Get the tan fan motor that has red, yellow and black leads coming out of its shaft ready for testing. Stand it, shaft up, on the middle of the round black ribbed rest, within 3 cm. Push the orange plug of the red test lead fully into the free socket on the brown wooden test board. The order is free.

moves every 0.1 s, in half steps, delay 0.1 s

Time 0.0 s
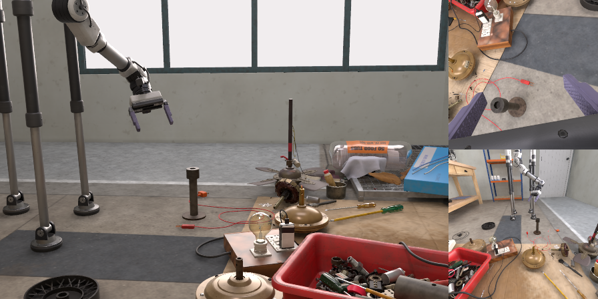C511 R438565679536574443409513461110e380466654

hold
R501500502
R502500511503498501500
R502500527503494501500
R504498545505492501500
R504496561508488502500
R507494577513484502500e502502522
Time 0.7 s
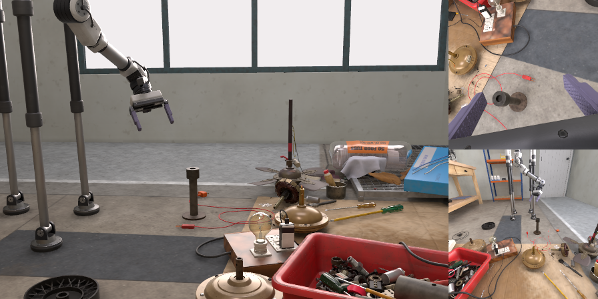C511 R439565684537575445410514458110e381466655

R510492594515480502500e504502530
R514488608515476502500e511502533
R515480622517472501500e518502534
R519474631518470499500e521502534
R523466638518466499500e524500537
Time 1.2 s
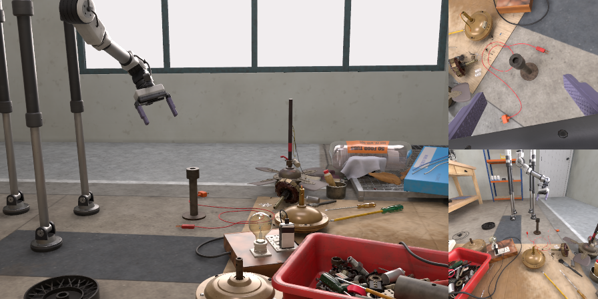C511 R441562710544582463419518444110e383466662

R527460641519464496500e527500537
R529452641517460494500
R530448638515458491500
R531442636513456487500
R530440627512454486500e546494526
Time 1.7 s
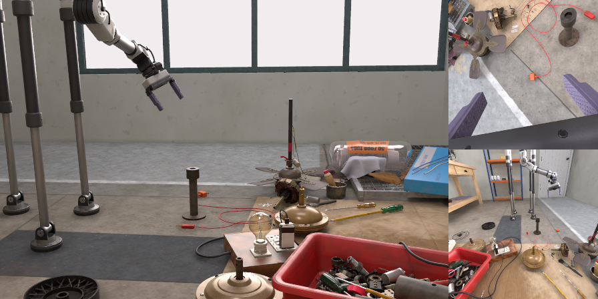C511 R448551746555583492443531424110e391466672

R530440615510452485500e553492517
R533442604506450480500e558490511
R527448591504448479500e556490508
R520458572499450479500e555490502
R521466555494452478500e556488496
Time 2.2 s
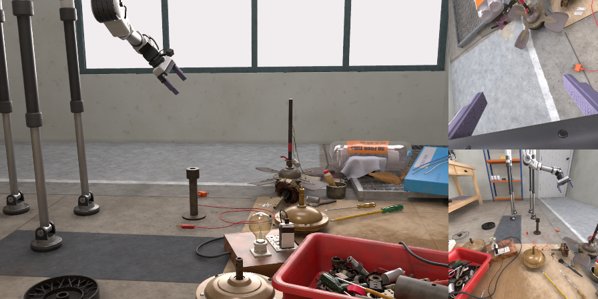C511 R454537775564573523484542411110e405464677

R518480538491454477500e555488490
R515492521489454478500e555486483
R514500503486456481500e554484477
R519506486484462482500e554482470
R526508473483468484500e555482464
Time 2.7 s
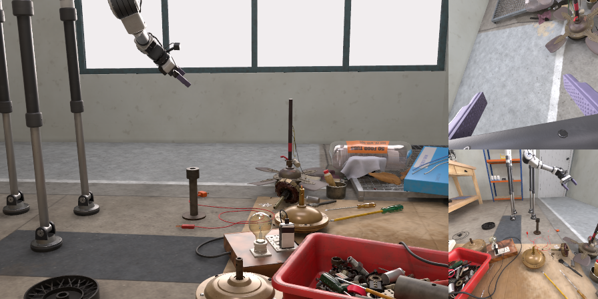C511 R459531784563564544529533410110e419460674

R531510458485472486500e556480457
R530512445484476489500e553476452
R526520435483478491500
R520526429482482494500
R516530425482484497500
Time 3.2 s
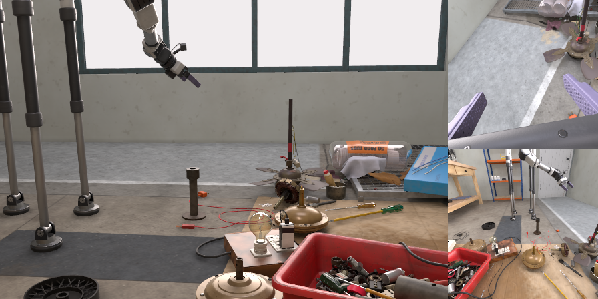C511 R465534773559563551554516417110e432455663

R509530427483486499500
R507528430486490499500
R502524438486492499500
R501520448488494500500
R501516460491494501500e505492478
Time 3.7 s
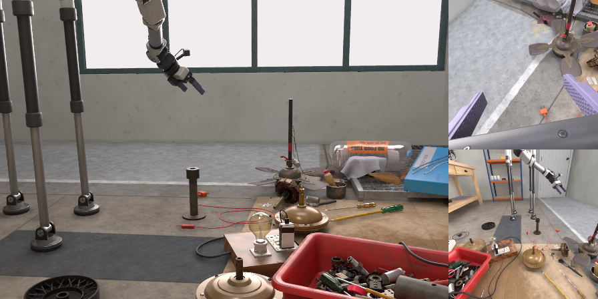C511 R468541755555568548564503423110e439450652

R501512474e502496485
R500506488e500498493
R501502497498500501500e502500499
hold
hold
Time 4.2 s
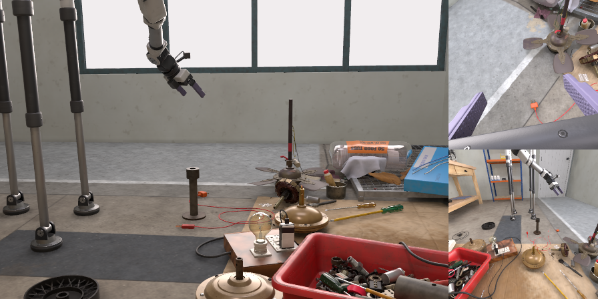C511 R468544749553571547566500425110e440448648

hold
R500500500
R500506500e500506500
R500514500e500514500
R500522500e500524500
R500528500e500530500
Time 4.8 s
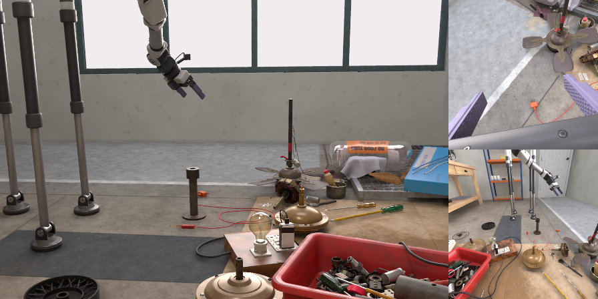C511 R468546749553571546566500425110e440450649

R500536500e500536500
R500542500e498542501
R500550500e498546504
R500552500e496548505
R500550500e498546504
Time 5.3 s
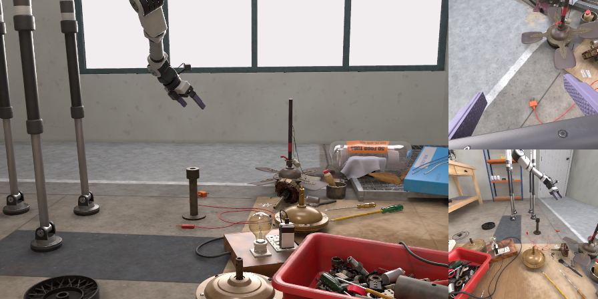C511 R468557749553571546566500425110e440459649

R500544500e500544500
R500544500e500544500
R498544501e500544500
R498544501e500544500
R500544500e500544500
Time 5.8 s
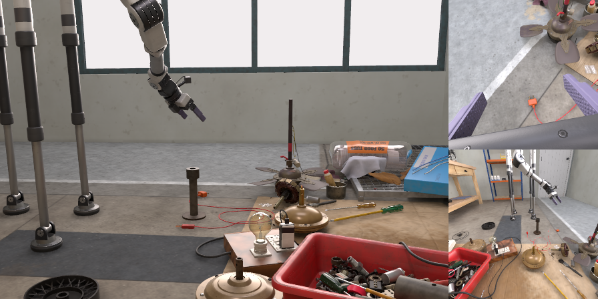C511 R468569749553571546566500425110e439471649

R500544500e500544500
R500544500e500544500
R500542500e500544500
R500542500e502542499
R500544500e500544500
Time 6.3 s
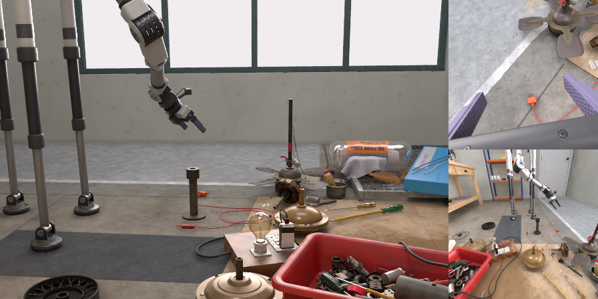C511 R468580749553571546566500425110e439482649

R500544500e500544500
R500542500e500544500
R500544500e500544500
R500544500e500544500
R500542500e500544500
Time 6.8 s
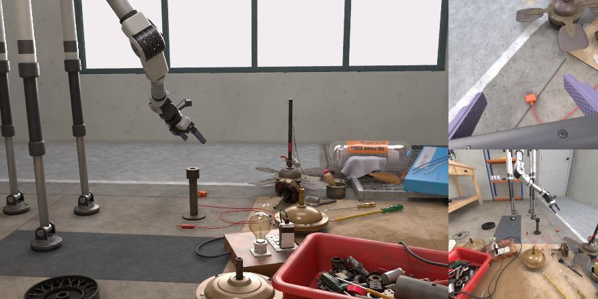C511 R468591749553571546566500425110e439494649

R500544500e500544500
R500544500e500544500
R500544500e500544500
R500542500e502542499
R500544500e500544500
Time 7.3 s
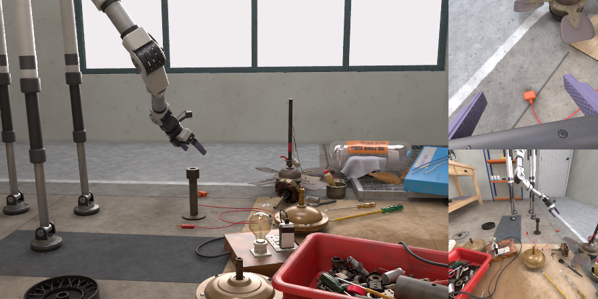C511 R468603749553571546566500425110e439505649

R500544500e500544500
R500544500e500544500
R500546500e500544500
R500544500e500544500
R500542500e500544500
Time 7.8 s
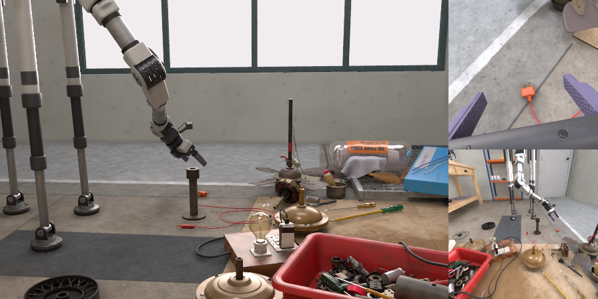C511 R468614749553571546566500425110e439516649

R500540500e502542499
R500542500e500542500
R500542500e500542500
R500542500e500542500
R500540500e502542499
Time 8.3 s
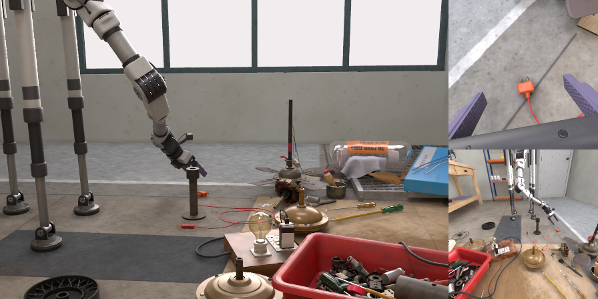C511 R468625749553571546566500425110e439527649

R500536500e504540495
R499528498e504534495
R499520498e502524496
R500512500e500512500
Re500506500
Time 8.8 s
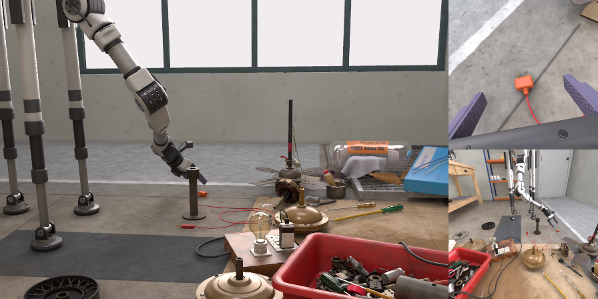C511 R468632749553571546566500425110e440536648

hold
hold
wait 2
Re515490510
R502500499e529480517
R503502501500500500460e531478521
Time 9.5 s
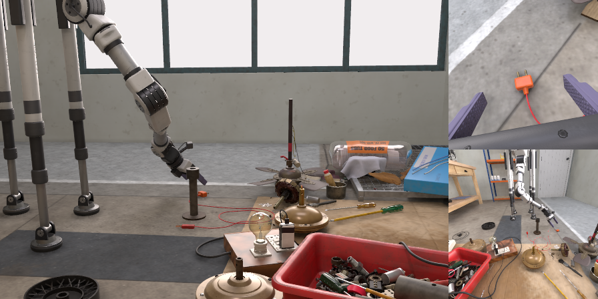C511 R468633749553571547566500425110e441537649

R508514509500498500460e506498522
R515530517500498500460e487514529
R521544523500498500500e479522538
R522550524499496498462
R517550520
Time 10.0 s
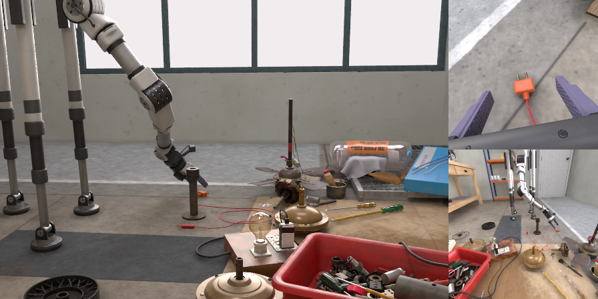C511 R471638752553571547567500425082e442536656

R511546514
R508538509
R505528504
R503516501
hold
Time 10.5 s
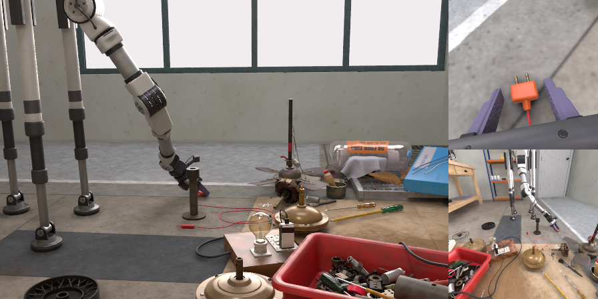C511 R474649755552571547568499426058e437541666

hold
R500500500502500499460
R500500500502500499460
R500500500501500502460
hold
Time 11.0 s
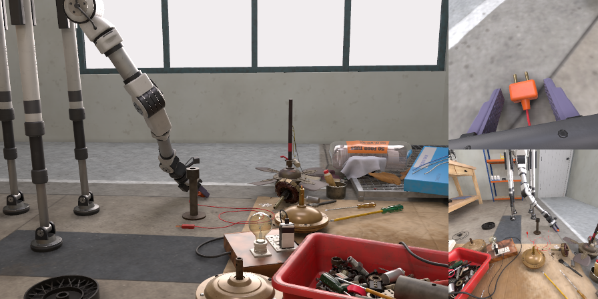C511 R474650755553570548568500426058e436541667

R500500500500500500460
R498500501500500500490
R498500501500500500490
R500500500500500500490
hold
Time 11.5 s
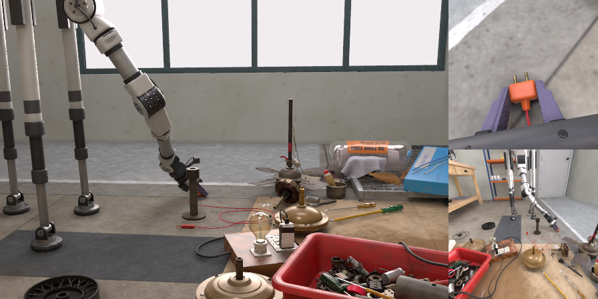C511 R473650756552571548568500426035e436541666

hold
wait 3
R504478495501502502500
R508454490502506503500
R519434477507512508500
R523426465512520512500
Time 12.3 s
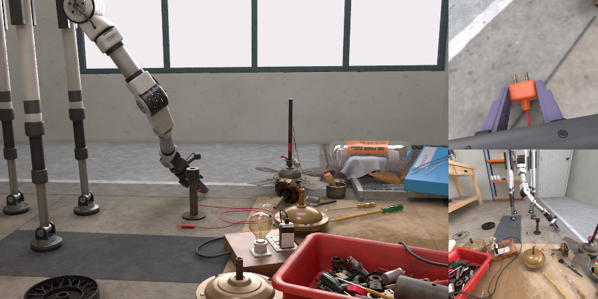C511 R475644754552571547566502424035e439539662

R537418449518530515500
R544414438523538519500
R551416430528544523500
R552422424531548524500
R554428419533552524500
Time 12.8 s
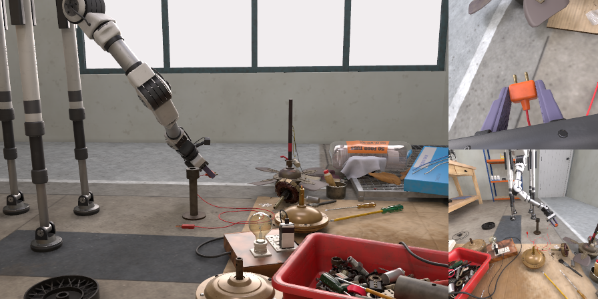C511 R485622740555571544538527411035e444532640

R553432414536554525500
R552436412536554525500
R552442412536554525500
R549450412538556524500
R547454411538556524500
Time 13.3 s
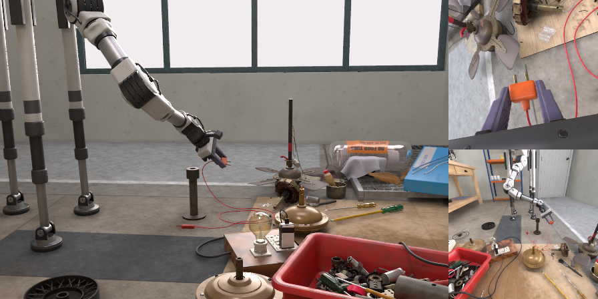C511 R499605718559571540486557419035e435527618

R544460410537556522500
R546464409538554521500e443504464
R545470408538554521500e443508471
R544472406538554521500e446508477
R539478406539556518500e450508483
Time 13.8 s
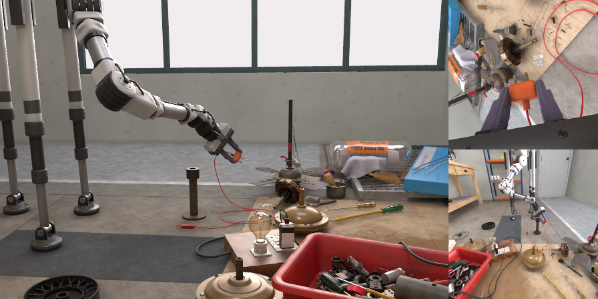C511 R511596694562571534441571460035e421527607

R538482405539556518500e455508487
R538488400539556518500e458510493
R538492397541554517500e463510497
R537498396540554516500e473504493
R536502394540554516500e480502494
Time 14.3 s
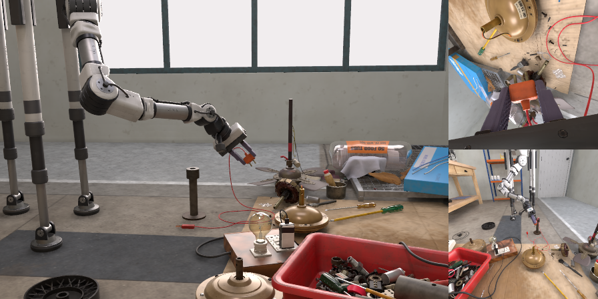C511 R522592668565570528424562519035e410530604

R533508389542556515500e486496492
R531512385542556515500
R530518384541554513500
R528526385539552511500
R524534385538550509500
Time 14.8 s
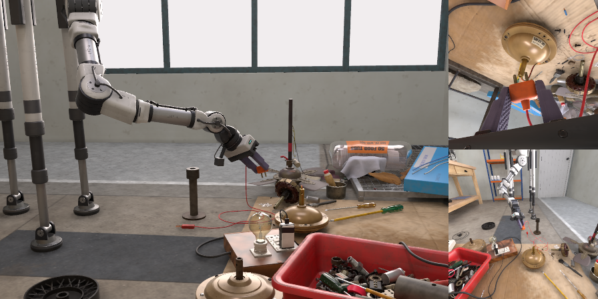C511 R531595640568570522440535572035e406529603

R521538387536548509500
R517542394531542509500
R514544403527536507500e525502511
R510542417521530504500
R506536436516522504500
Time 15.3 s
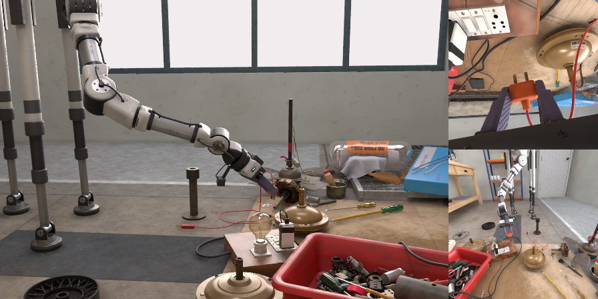C511 R536606613569570517471506595035e410530605

R503520463508512502500
hold
hold
hold
hold
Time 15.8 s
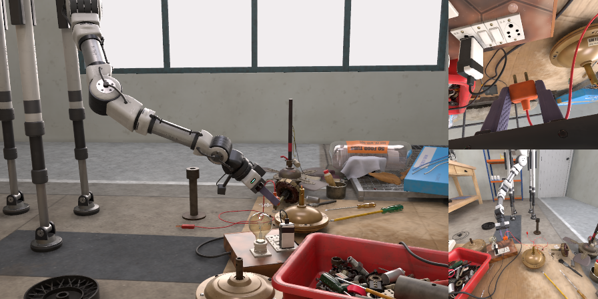C511 R536610606569570515478500598035e414530606

hold
Re508486486
R500500500e514470473
Re518462468
R501500497e519462470
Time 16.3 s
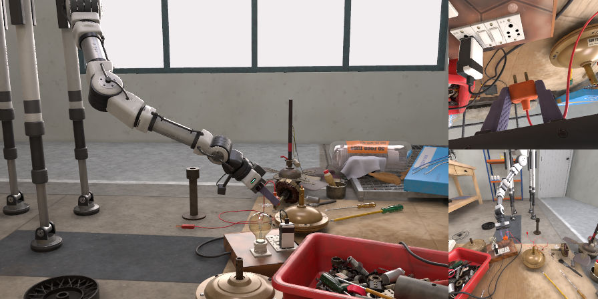C511 R536610606569570515478501598035e415527604

Re521462473
hold
R500498500
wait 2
R500502500
R500514500e502510496
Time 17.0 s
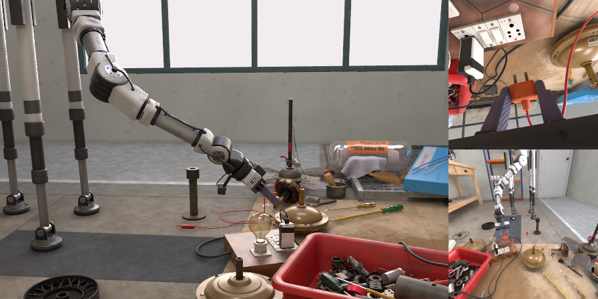C511 R536610606569570516478500597035e418520599

R500532500e502526496
R500548500e503544501
R500554500e501552506
R500554500e501552506
R499548498e501546502
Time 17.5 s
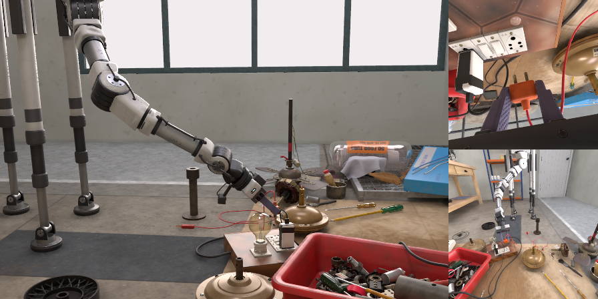C511 R536619606569570516478500597035e419528599

R500532500e499536494
R500516500e497520490
Re499506494
hold
hold
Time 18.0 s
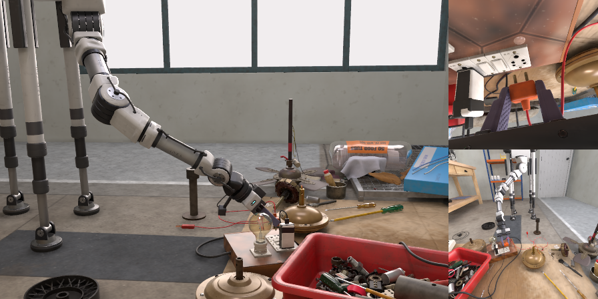C511 R536626606569570516478500597035e419536598

hold
R500500500
Re505492497
Re511482491
Re516476488
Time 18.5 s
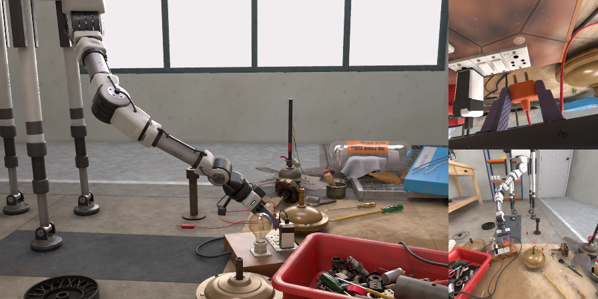C511 R536626606569570516478500597035e419535598

R504506500
R510518501501502502500
R512528500
R510528501
R504526500
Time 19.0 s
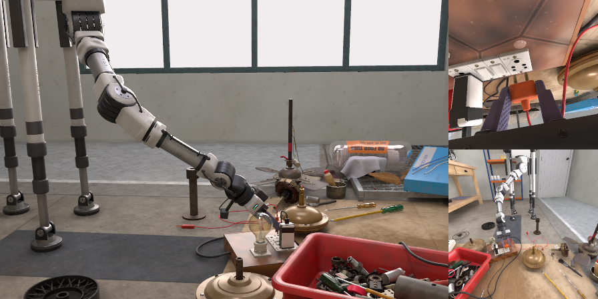C511 R538630606569571516478499598035e423535600

R502524499
R500522500
R500518500e509506511
R500512500e510500505
R501508497e508498505
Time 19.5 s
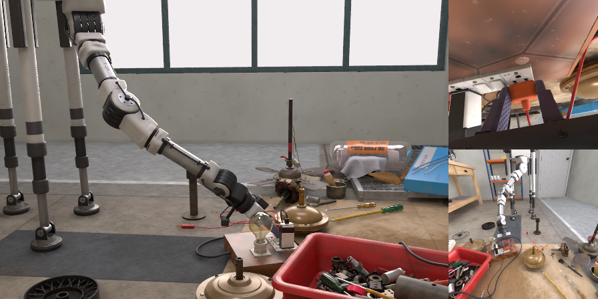C511 R538636607569571516478500598035e425540606

R500508500e506502506
R500510500e506502506
hold
R500510500
hold
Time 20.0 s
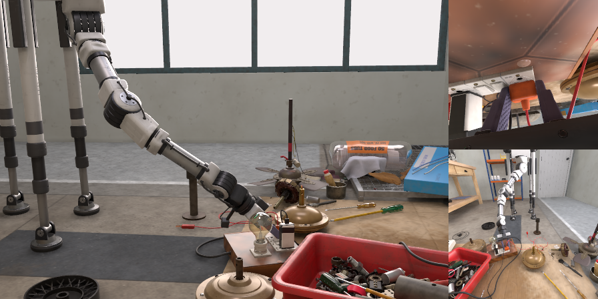C511 R538636606569570516478499598035e426540606

hold
R500504500
R500498500
hold
hold
hold
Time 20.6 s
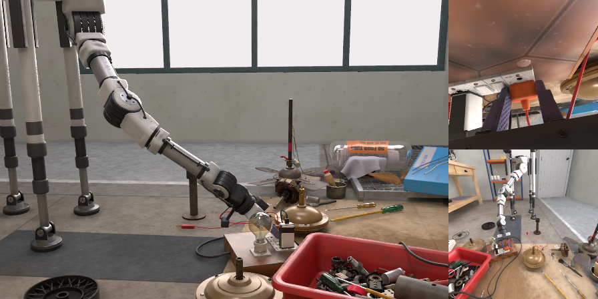C511 R538636606569571516478499598035e426540605

R500500500500500500500
hold
hold
hold
R500500500500500500510
hold
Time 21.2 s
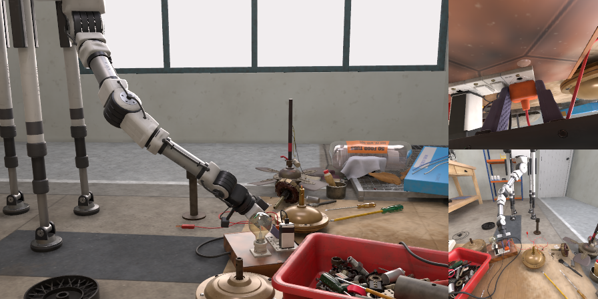C511 R538636606569571516478499598035e426540606

hold
hold
hold
hold
R499492494
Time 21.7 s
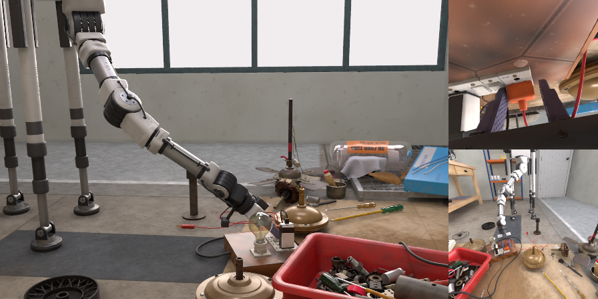C511 R538636607569571516478499597044e426540606

R493474492
R489454493497500499500
R483442503497498499500
R484438512496494500515e554360439
R489430528489480504500e588336463
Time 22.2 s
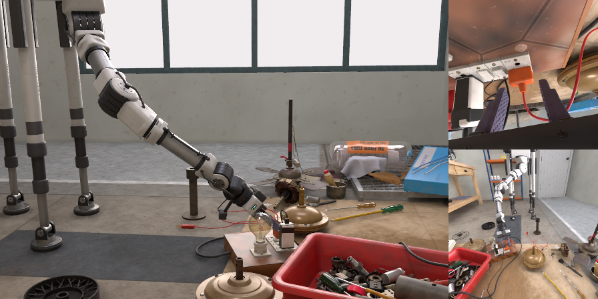C511 R536628607569571515478501597045e425529596

R500422542479464508500e592344493
R508430560473452509500e560394506
R516446570467444508500e524452504
R518462573465440507500e503496501
R523464573464438506500e499516503
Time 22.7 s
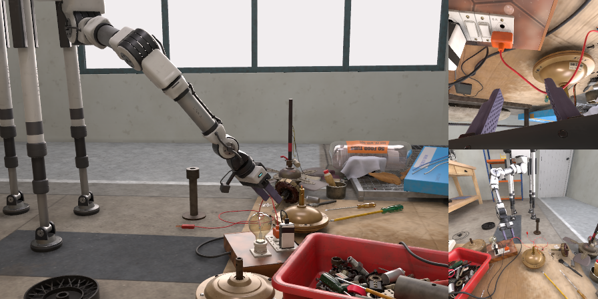C511 R536612618559577522448516584060e442498592

R526466571464438503500e512516512
R532466572464440503500e532496525
R539466579462442499500e549480538
R544464588463446497500e557480547
R546468591465454496500
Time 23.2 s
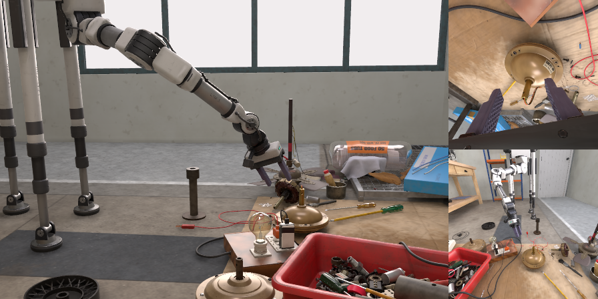C511 R543603636545586523414536536060e448498597

R548474588469464495500
R545488578476474496500
R540504562484482496500
R524508539490490499500
R509504515
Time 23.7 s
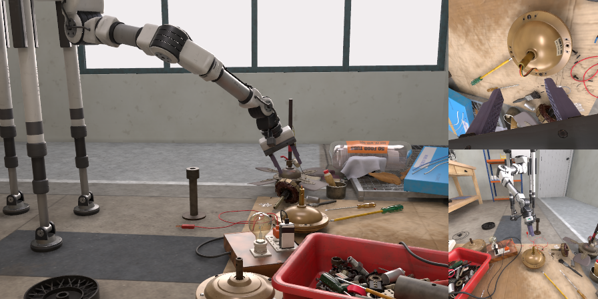C511 R554598657543589515410544499060e462495613

R503498501499500498500
hold
hold
R500500500
hold
R497502490500502500460e498494497
